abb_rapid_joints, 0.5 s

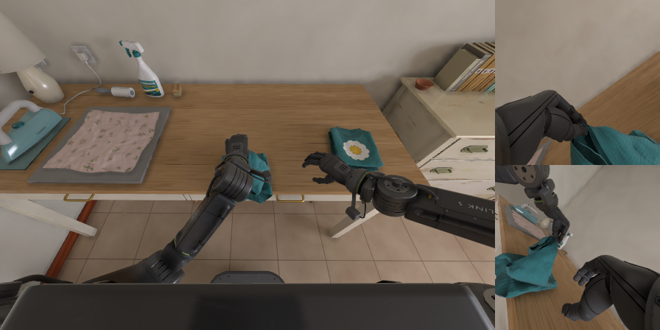R joints 45 85 -79 134 -24 -12 91, 420 -194 952, 40 34 -85, 65 55 53, 40, tips 13 13 105, 18 66 105, 4 66 106, -11 67 102, -24 68 92. L joints 11 4 -41 123 -33 -73 43, 498 7 970, 54 -8 -84, -84 -6 -54, 0, tips 13 -33 105, 18 -44 106, 4 -41 106, -11 -38 103, -24 -40 91. Torso joints 743. Base. Head 0 54. Camera 125 -2 1403, 58 0 -81, 0 -100 0
T_ROB_R: MoveAbsJ [44.9,85.1,-78.7,133.7,-23.9,-12.5,91.4], vmax, fine, tool0;
T_ROB_R: g_MoveTo 39.9;
T_ROB_R: Set_thumb [12.7,13.2,104.5];
T_ROB_R: Set_index [17.8,65.6,105.3];
T_ROB_R: Set_middle [3.7,65.8,105.6];
T_ROB_R: Set_ring [-10.7,66.6,102.1];
T_ROB_R: Set_little [-23.6,67.9,92.0];
T_ROB_L: MoveAbsJ [11.4,3.8,-41.4,122.9,-32.6,-72.8,42.9], vmax, fine, tool0;
T_ROB_L: g_MoveTo 0.0;
T_ROB_L: Set_thumb [12.8,-32.8,105.4];
T_ROB_L: Set_index [18.1,-43.7,106.0];
T_ROB_L: Set_middle [3.8,-40.9,105.6];
T_ROB_L: Set_ring [-10.7,-38.0,102.6];
T_ROB_L: Set_little [-23.6,-39.7,91.2];
Set_torso [743.4];
Set_base [0.0,0.0,0.0];
Set_head [-0.1,54.4];

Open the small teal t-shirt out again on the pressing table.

T_ROB_R: MoveAbsJ [44.9,85.1,-78.7,133.7,-24.0,-12.5,91.4], vmax, fine, tool0;
T_ROB_R: g_MoveTo 39.7;
T_ROB_R: Set_thumb [12.9,13.4,104.5];
T_ROB_R: Set_index [17.8,64.9,105.5];
T_ROB_R: Set_ring [-10.8,66.4,102.1];
T_ROB_R: Set_little [-23.5,67.8,92.0];
T_ROB_L: MoveAbsJ [18.3,0.7,-37.1,118.7,-25.3,-76.9,38.3], vmax, fine, tool0;
T_ROB_L: Set_thumb [18.1,-71.7,81.6];
T_ROB_L: Set_index [15.2,-20.7,93.9];
T_ROB_L: Set_middle [4.3,-30.1,99.5];
T_ROB_L: Set_ring [-10.7,-37.9,102.6];
T_ROB_L: Set_little [-23.4,-40.2,91.7];
